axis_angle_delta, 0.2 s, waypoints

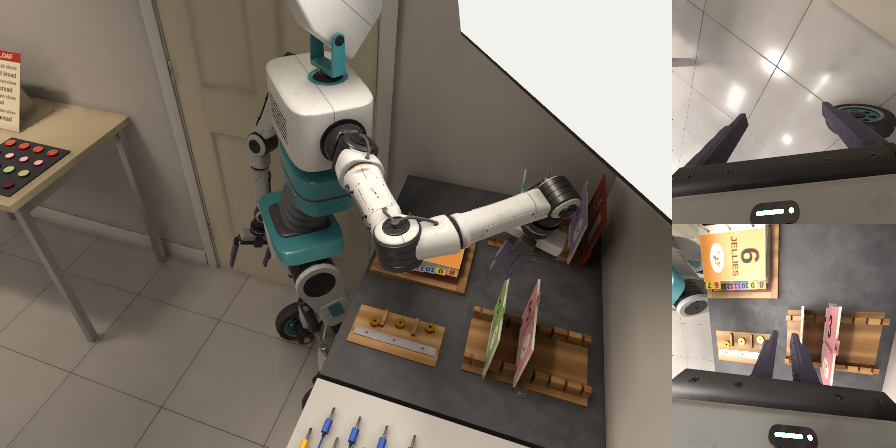R 291 -524 1034, -7 25 -97, 66 -71 -23, 22. L -181 326 393, -34 0 -94, 94 3 -34, 128. Base. Camera -299 -1128 1860, 24 71 -67, 94 -33 -2

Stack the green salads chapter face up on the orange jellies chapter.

right position: 0.4 -1.6 -0.3; rotation: -0.83 -0.26 0.50 9.0
left position: 0.0 0.0 0.0
base: 0.0 0.0 0.0
